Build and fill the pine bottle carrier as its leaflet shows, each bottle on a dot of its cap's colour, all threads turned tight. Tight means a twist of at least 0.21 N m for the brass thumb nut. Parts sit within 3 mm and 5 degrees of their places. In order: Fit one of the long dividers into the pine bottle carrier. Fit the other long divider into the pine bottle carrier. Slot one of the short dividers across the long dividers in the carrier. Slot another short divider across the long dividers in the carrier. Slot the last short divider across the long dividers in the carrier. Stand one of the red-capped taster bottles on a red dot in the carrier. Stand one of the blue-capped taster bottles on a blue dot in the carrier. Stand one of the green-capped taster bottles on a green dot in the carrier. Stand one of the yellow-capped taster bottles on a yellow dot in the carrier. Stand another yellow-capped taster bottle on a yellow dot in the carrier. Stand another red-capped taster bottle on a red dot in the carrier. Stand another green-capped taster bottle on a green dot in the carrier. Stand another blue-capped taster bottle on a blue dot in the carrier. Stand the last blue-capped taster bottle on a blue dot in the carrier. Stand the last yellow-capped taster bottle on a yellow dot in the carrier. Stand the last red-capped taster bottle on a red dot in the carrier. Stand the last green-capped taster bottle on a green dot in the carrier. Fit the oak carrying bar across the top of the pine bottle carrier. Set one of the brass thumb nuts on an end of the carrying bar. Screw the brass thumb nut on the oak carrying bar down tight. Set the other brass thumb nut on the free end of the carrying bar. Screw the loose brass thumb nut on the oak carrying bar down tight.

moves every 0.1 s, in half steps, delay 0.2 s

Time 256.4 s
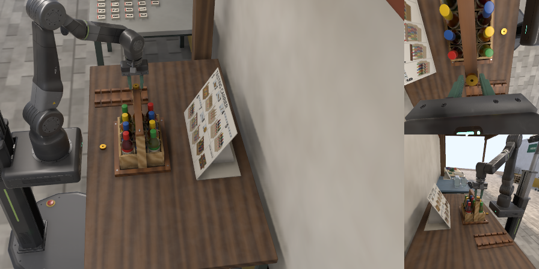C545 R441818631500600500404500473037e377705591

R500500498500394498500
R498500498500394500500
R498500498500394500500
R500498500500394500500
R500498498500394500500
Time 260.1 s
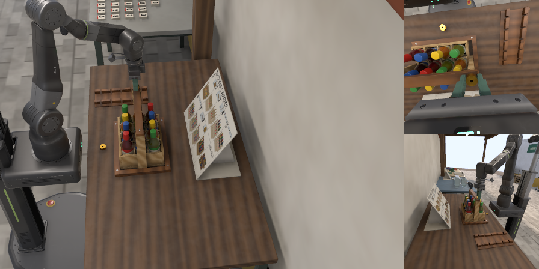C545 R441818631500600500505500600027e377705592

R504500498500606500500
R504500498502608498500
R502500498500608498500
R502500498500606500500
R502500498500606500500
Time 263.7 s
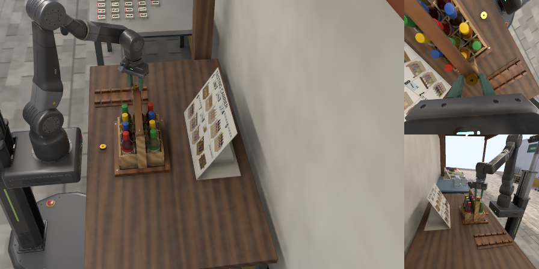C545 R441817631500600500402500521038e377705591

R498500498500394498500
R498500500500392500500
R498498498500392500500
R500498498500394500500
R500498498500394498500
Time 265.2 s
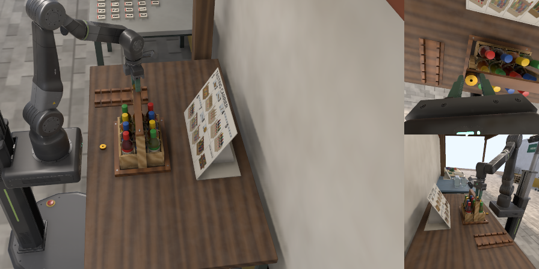C545 R441817631500600500543500410038e377705591

hold
hold
hold
hold
R498498498500508500500
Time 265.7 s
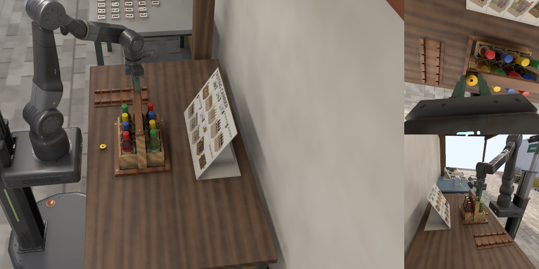C545 R441818631500600500543500410027e377705591

R498498498500546500500
R498498498500586500500
R498498498500604500500
R498498498500606500500
R498498498500606500500
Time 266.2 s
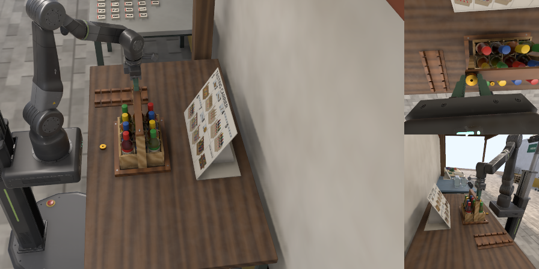C545 R441818631500600500500500400027e377705591

R498498498500606500500
R498498498500608500500
R498498498500608500500
R500498498500606500500
R500498498502606500500
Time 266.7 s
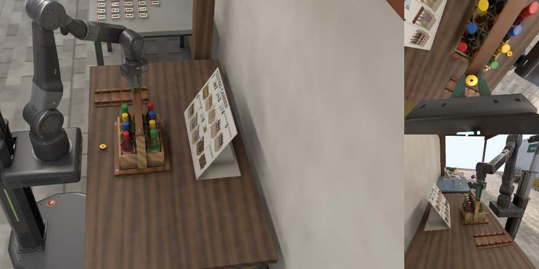C545 R441818631500600500414500448027e377705591

R500498500502608500500
R500498500500608500500
R500498500500606500500
R500498500500606500500
R500498498500608500500
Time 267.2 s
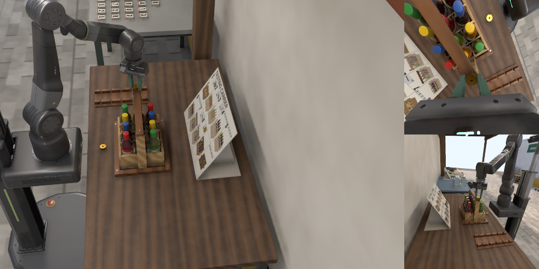C545 R441818631500600500411500546027e377705591

R500498498502608500500
R500498498502606500500
R500498498502606500500
R500498498502608500500
R500498498502608500500
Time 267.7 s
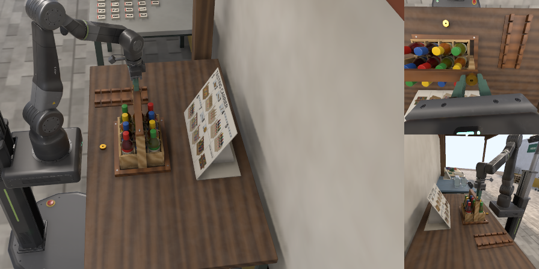C545 R441818631500600500484500599027e377705591

R500498498502606500500
R500498498502606500500
R500498498500608500500
R500498496500608500500
R500498496500606500500
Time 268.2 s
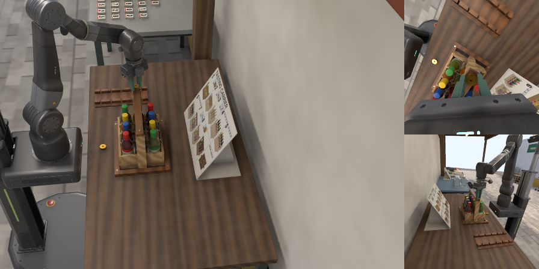C545 R441818632500600500582500557027e377705591

R500500496500606500500
R500498496500606500500
R500498496500600500500
R500498496500562500500
hold
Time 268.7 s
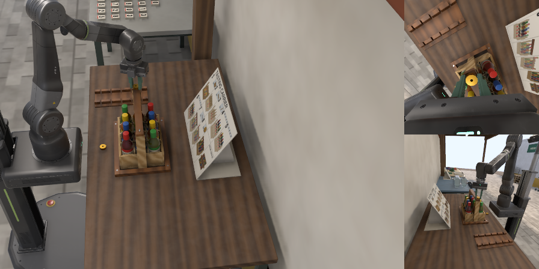C545 R441818632500600500592500460027e377705591

R498498496500502500500
hold
R498498496500500500511
hold
hold
hold
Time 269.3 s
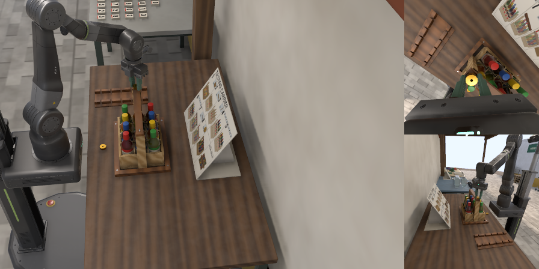C545 R441818632500600500582500443027e377705591

hold
R500500498
R500500500500492500500
R498500500500454500500
R498500498500414500500
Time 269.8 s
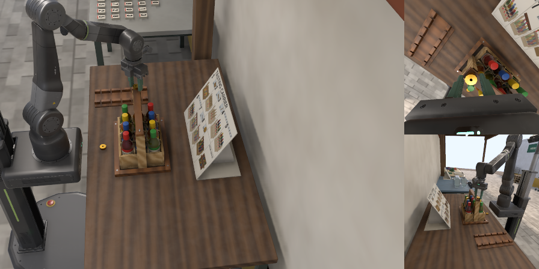C545 R441818631500600500584500445038e377705591

R498498498500396500500
R500498498500392500500
R500500500500392500500
R498500500500394500500
R498498498500394500500
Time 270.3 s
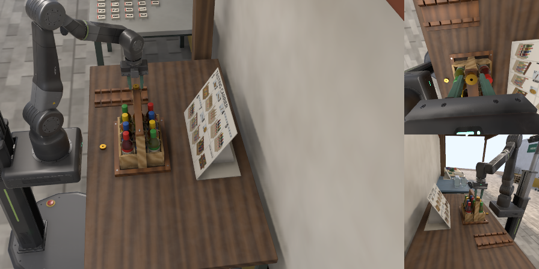C545 R441818631500600500593500536038e377705591

R498498498500392500500
R500500498500392500500
R500500500500394500500
R500500498500394500500
R498498498500392500500
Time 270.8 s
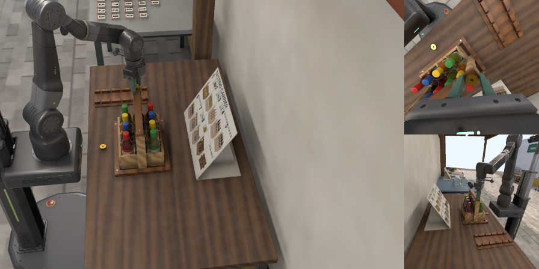C545 R441818631500600500518500598038e377705591

R498498498500392500500
R498498500500394500500
R500500498500394500500
R500500498500394498500
R500500498500394498500
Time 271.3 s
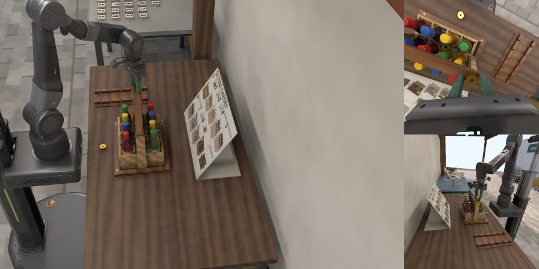C545 R441818631500600500432500573038e377705591

R498498500500392500500
R498498500500392500500
R498500498500394500500
R498500498500394498500
R500500498500392498500
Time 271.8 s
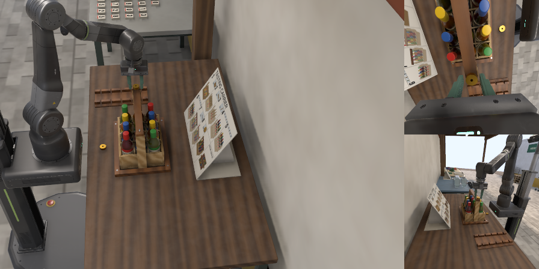C545 R441818631500600500402500480038e377705591

R500498498498392500500
R500498498498394500500
R498500500500394500500
R498500498500392500500
R500498498500392500500
